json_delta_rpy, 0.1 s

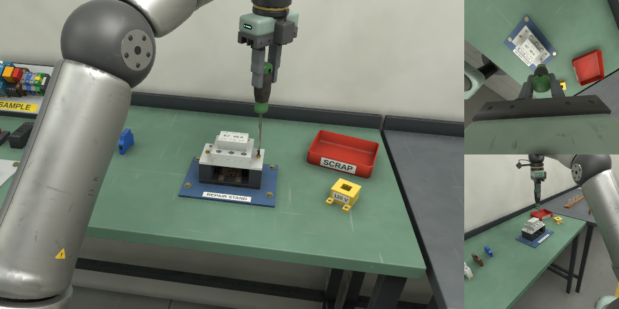R 577 -235 241, 0 0 -100, 80 -60 0, 31. Camera -161 -262 535, 84 9 -54, 14 -99 4

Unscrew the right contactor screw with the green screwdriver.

{"arm": {"position": {"x": 0.0, "y": 0.5, "z": 0.1}, "rotation": {"roll": 0.0, "pitch": 0.0, "yaw": 12.9}, "grip": 0.20}}
